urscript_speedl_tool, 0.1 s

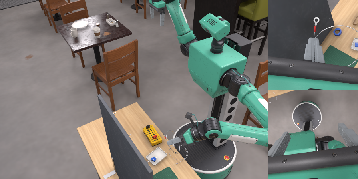R 94 630 1353, 0 100 0, -42 0 91, 110. L 107 943 693, -85 53 7, 40 54 74, 0. Base. Camera 1363, -4 65 76, 100 7 0

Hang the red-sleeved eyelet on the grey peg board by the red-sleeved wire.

speedl(in_tool([0.000, 0.000, 0.000, 0.00, 0.00, 0.00]), a=5) # right
rq_move(0) # right
speedl(in_tool([0.000, 0.000, 0.000, 0.00, 0.00, 0.00]), a=5) # left
rq_move(254) # left
set_base([0.000, 0.000, 0.00])
